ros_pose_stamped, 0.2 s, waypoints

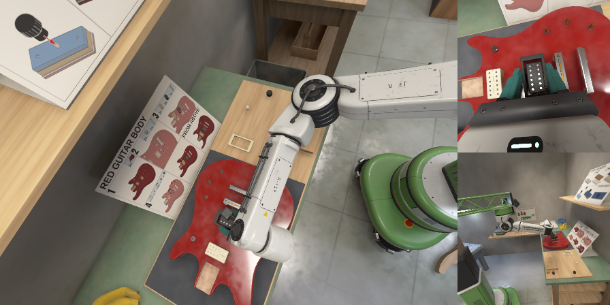R 934 94 950, 58 -32 -75, -48 -88 0, 49. Base. Camera 804 160 1678, 13 -37 -92, -98 8 -18
pose: {position: {x: 0.9335, y: 0.0938, z: 0.9501}, orientation: {x: 0.907, y: -0.234, z: 0.340, w: 0.086}}
gripper: {position: 0.0486}
base: {forward: 0.0000, left: 0.0000, turn_left: 0.000}

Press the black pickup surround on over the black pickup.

pose: {position: {x: 0.9335, y: 0.0938, z: 0.9441}, orientation: {x: 0.907, y: -0.235, z: 0.340, w: 0.086}}
gripper: {position: 0.0388}
base: {forward: 0.0001, left: 0.0000, turn_left: 0.000}
